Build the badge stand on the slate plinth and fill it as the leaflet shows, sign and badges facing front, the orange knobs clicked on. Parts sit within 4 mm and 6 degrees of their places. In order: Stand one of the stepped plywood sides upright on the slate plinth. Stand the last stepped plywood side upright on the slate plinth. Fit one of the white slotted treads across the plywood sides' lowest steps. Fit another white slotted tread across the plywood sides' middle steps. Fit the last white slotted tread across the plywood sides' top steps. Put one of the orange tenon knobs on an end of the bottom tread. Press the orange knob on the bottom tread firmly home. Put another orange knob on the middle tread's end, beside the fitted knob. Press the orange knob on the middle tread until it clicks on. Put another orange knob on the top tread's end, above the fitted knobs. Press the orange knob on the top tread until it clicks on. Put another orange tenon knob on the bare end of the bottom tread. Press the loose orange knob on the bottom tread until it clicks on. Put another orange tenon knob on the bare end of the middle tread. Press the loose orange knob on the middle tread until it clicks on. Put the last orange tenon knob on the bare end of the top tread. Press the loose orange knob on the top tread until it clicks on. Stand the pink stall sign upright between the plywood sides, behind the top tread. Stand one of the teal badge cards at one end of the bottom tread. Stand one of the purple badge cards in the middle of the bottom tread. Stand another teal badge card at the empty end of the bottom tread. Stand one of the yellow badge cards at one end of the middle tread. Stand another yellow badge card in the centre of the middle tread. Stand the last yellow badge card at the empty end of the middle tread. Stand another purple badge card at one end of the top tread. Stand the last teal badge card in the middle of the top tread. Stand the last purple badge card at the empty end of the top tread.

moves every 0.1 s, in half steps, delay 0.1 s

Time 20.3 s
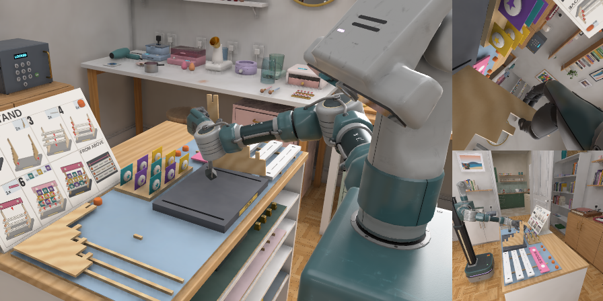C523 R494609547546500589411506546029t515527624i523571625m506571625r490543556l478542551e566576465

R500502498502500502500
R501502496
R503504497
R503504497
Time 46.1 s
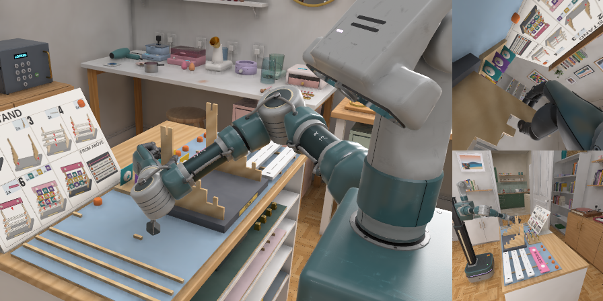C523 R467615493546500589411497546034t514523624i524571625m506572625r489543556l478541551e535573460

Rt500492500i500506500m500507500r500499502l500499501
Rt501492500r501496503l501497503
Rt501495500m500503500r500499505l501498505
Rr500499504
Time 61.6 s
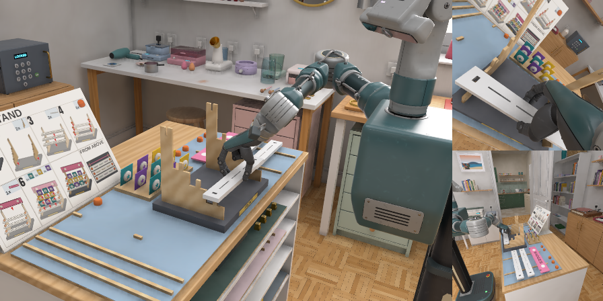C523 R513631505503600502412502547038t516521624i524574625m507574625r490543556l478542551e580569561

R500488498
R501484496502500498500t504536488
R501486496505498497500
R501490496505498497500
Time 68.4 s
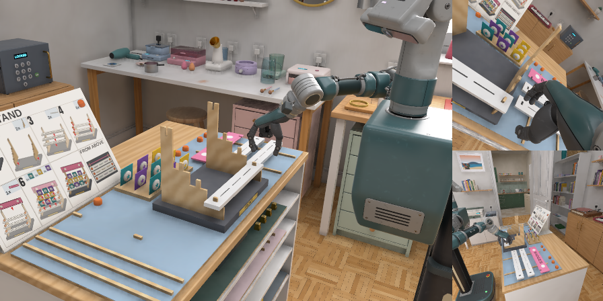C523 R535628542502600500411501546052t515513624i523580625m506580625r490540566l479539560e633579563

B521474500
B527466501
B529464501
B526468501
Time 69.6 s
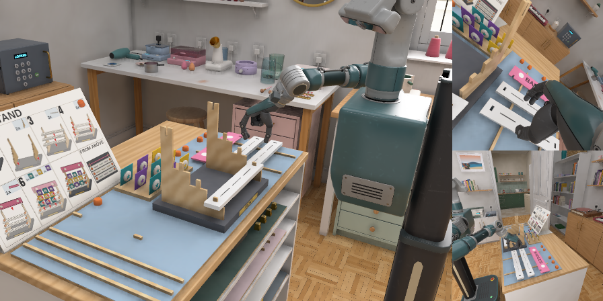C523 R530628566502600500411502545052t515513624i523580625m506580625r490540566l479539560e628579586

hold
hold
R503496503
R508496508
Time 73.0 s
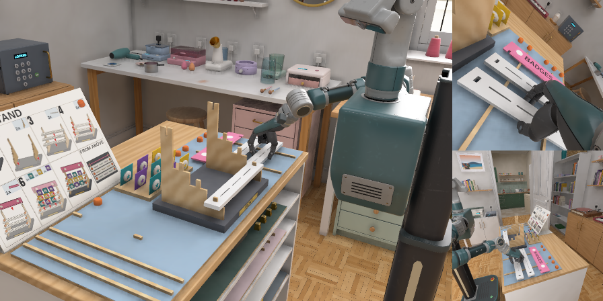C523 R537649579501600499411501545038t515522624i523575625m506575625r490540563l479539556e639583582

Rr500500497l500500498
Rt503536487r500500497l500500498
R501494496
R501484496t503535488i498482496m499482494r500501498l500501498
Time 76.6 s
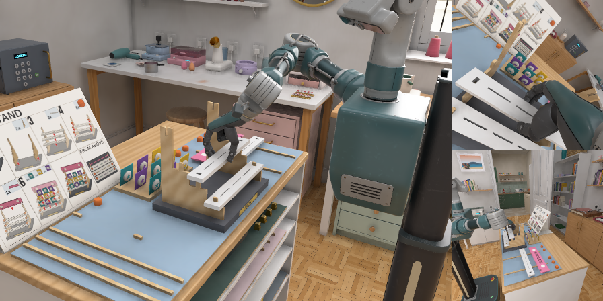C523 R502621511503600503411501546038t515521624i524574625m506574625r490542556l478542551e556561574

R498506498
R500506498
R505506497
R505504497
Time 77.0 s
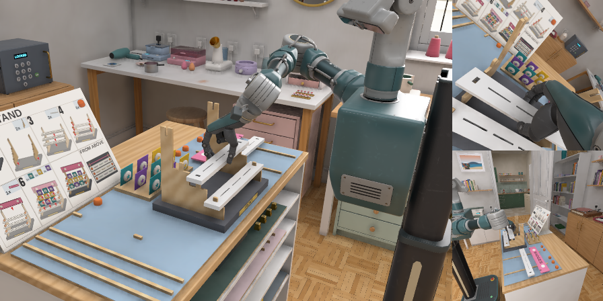C523 R502622511503600503411501546038t515521624i524574625m506574625r490542556l478542551e556562574

R500506498
R498508498
R501508496498500502500
R503508497
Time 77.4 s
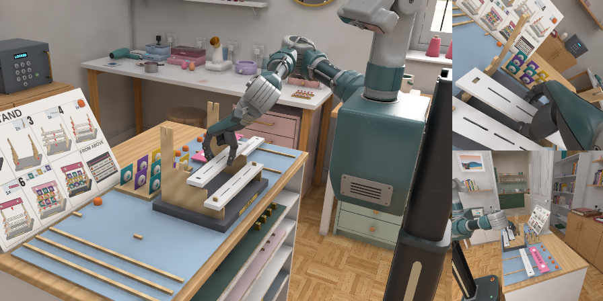C523 R502624511503600502411501546038t515521624i524574625m506574625r490542556l478542551e556563575

R502510498
R500510498498500502500
R500510498
R500510498
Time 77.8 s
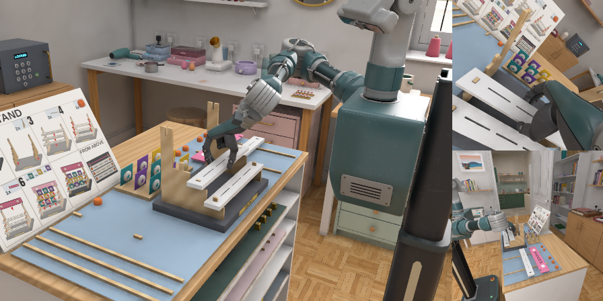C523 R502626511502600501411501546038t515521624i524574625m506574625r490542556l478542551e556565576

R501510496
R501508496
hold
R500500498
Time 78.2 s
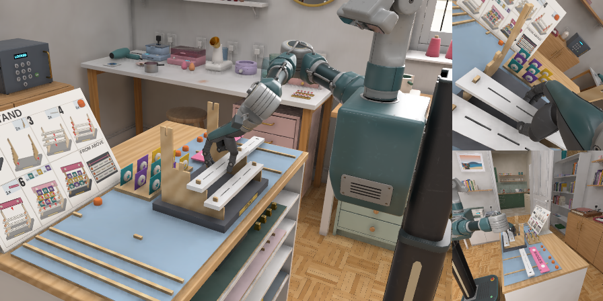C523 R502628511502600500411501546038t515521624i524574625m506574625r490542556l478542551e556566576

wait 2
Rt502516497i499491499m500492498
Rt500499500i500499500m500499500
Ri500501500m500501500
Rt500499500i500502500m500502500
Rt500499500i500503500m500503500
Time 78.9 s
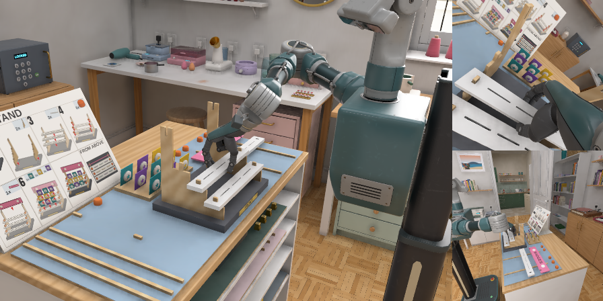C523 R502628511502600500411501546043t515518625i524575626m507576625r490542556l478542551e556566576

Rt500499500i500503500m500503500
Rt500493500i500506500m500506500r500499504l500499503
Rt500495500i500503500m500503500
Rr500499507l501498506
Rt500500499l500499503
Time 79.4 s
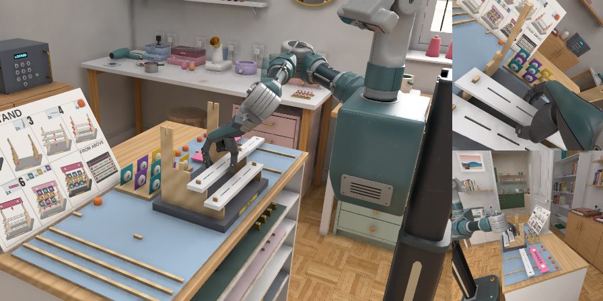C523 R502628511502600500411501546053t515513625i524580626m507581625r490541560l478541554e556566576

R501494496t500501500r500500504l500500503
R501484496l500500502
R502472498r500500502
R503460503
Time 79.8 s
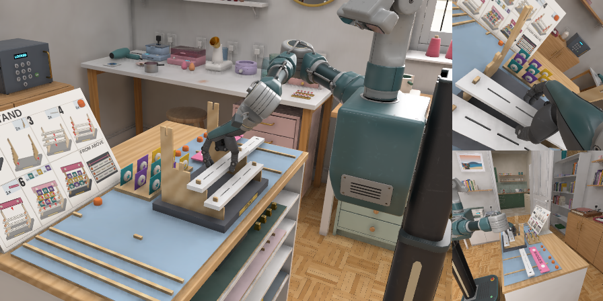C523 R502626511502600501411501546052t515513624i524580626m507580625r490541564l478540558e556565576

R511454515l501500501e532472513
R525456534498500498500r500500501
R539456554499500496500
R548456568499500496500l500499501
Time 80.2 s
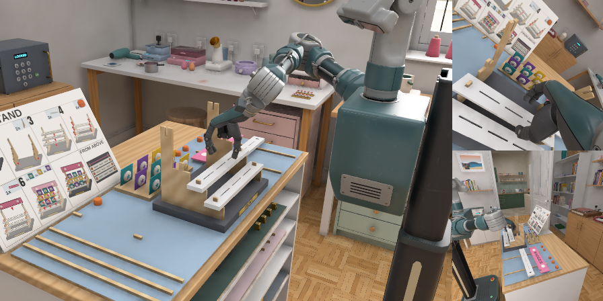C523 R506616517503600500411503546052t515514625i524580626m507580625r490540566l479540559e568560581

R552460578
R551468582498500498500
R544482584e621522526
R534502586
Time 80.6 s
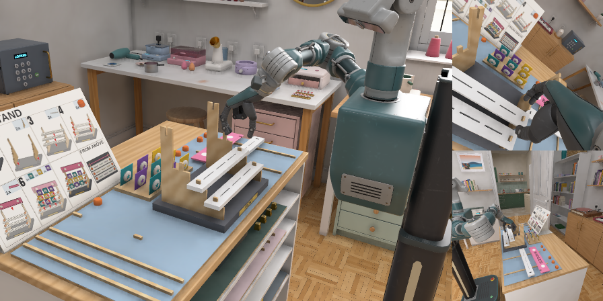C523 R517609535505600498411505546052t515514625i524580626m507580625r490540566l478539560e593563589

R523522589
R514540591
R509550592
R506554590502500502500
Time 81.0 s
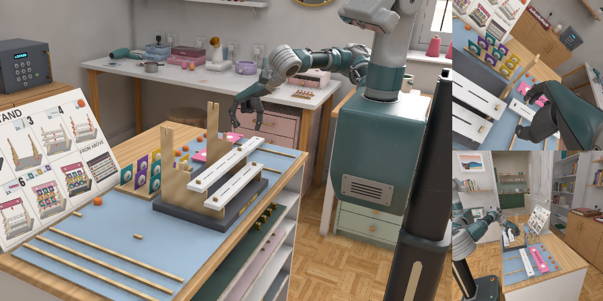C523 R521615555505600498411505545052t515514625i524580626m507580625r490540566l478539560e612573590

R503554587
R503556587503500503500
R501558584503500505500
R502558579
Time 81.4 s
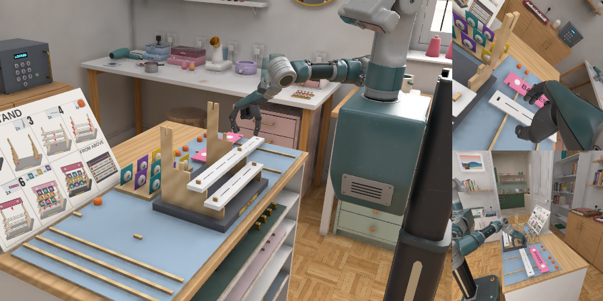C523 R521627574504600499411504545052t515514625i524580626m507580625r490540566l478539560e623579588

R502554564502502502500
R501550541
R502544517502500502500
R501532504
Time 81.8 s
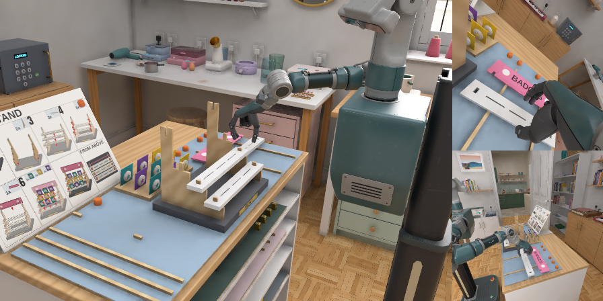C523 R521639587502600499411502546052t515514625i524580626m507580625r490540566l478539560e625581588

R500518498
R501506496
hold
hold
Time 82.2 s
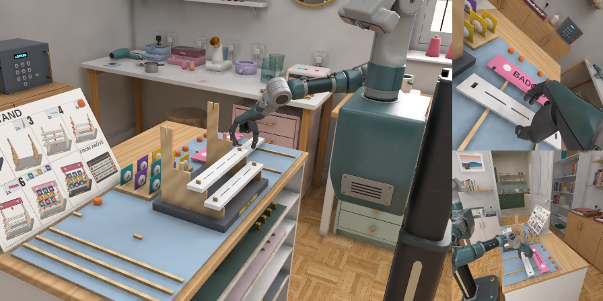C523 R521643587501600499411501546052t515514625i524580626m507580625r490540566l478539560e625582588

hold
R500504498
R498510498
R499520496
R499524496
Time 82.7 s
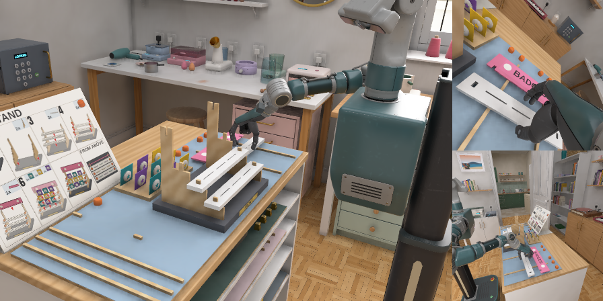C523 R521644587501600499411501546052t515514625i524580626m507580625r490540566l478539560e624582588

R500522498e497498503
R500514498e498498502
Re500498502
hold
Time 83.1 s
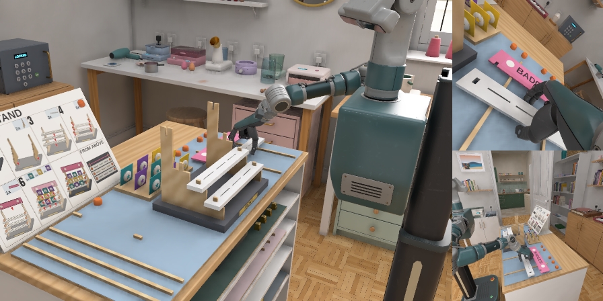C523 R521649587501600499411501546052t515514625i524580626m507580625r490540566l478539560e623582588

hold
Rt500503500i500497500m500497500
Rt500508500i500491500m500491500
Rt500501500i500498500m500498500
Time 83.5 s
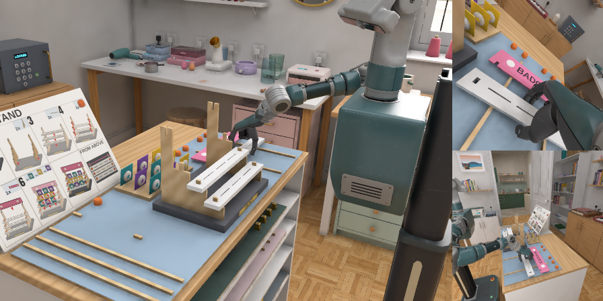C523 R521649587501600499411501546046t515516625i524577626m507577625r490540566l478539560e623582588

Rt501511498i499495499m500495499r500500499l501500499
Rt502523495i498490498m499491497r500500497l501500497
Rt503537488i498481496m499482494
Rt503536488i498480495m499482494r500500497l501500497
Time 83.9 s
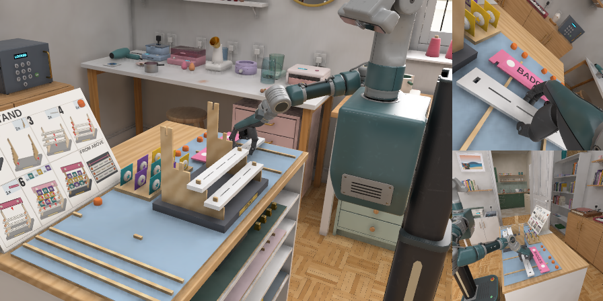C523 R521649587501600499411501546038t515521624i523575625m506575625r490540564l479539557e623582588

Rt503536487i498479495m499481494r500500497l501501497
hold
Rr500500497l500500498
Rr500500497l500500498
hold
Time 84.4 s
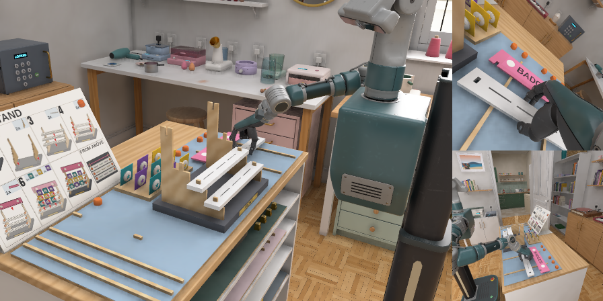C523 R521649587501600499411501546038t515521624i523574625m505574625r490540560l479539554e623582588

R500488498i499480495m500482494r500501497l500501498
R502476498t503535488i499481495
R505452497
R508430494498500502500t503534488m500483494r500501499l500501499
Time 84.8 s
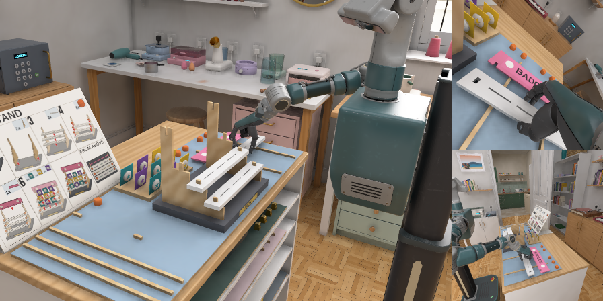C523 R522645587501600499411501546038t515521624i524574625m506574625r490541557l479540552e625581588

R513412487495500503500t503533489i498482496
R519400480495500503500t502532490m500484495r500501499
R520398468493500505500i498483496r499501499l500501500
R518402457493502505500t502531490m499484495
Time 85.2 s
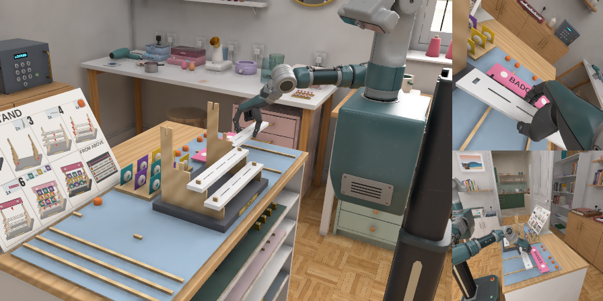C523 R525626584499600496411501546038t515521624i524574625m507574625r490542556l478541551e630579586

R510414441495502503500
R499430424
R489450407498500498500
R481466397e440464513
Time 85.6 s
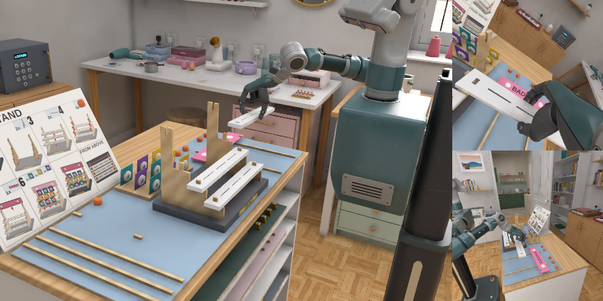C523 R526609570497600493412500547038t514521624i524574625m506574625r489542556l478542551e625576587

R475480394503500497500e425456514
R473490393
R467498392503500497500
R463500393503500497500
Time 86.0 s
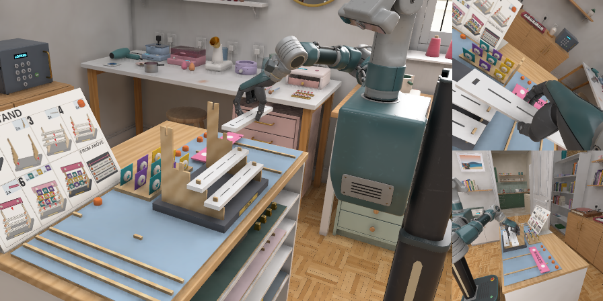C523 R521606548499600495412501547038t514521624i524574625m506574625r489542556l478542551e605567589

R458500396505500497500t504530490r500501500
R451498402505500497500e371456470
R436498413e378462460
R424498427504498499500t503532490e388472454
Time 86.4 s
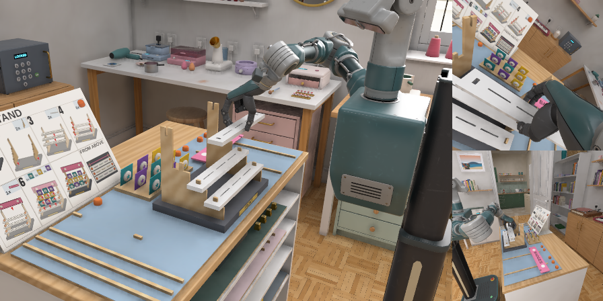C523 R510606527501600499412502547038t515521624i524574625m506574625r490543556l478542551e576557583

R424502448504498499500e408484454
R430504465504498499500
R449510480
R467516490
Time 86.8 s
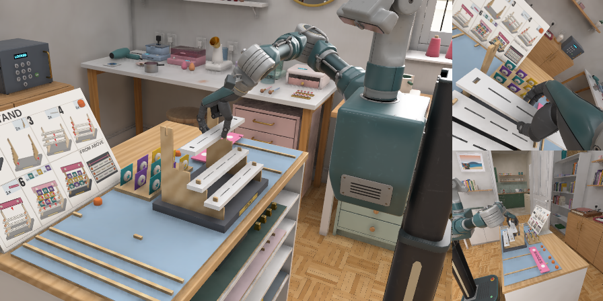C523 R495607517503600502411502546038t515521624i524574625m506574625r490543556l478542551e560555575

R486520497
R498520498
R503512497
R501504496
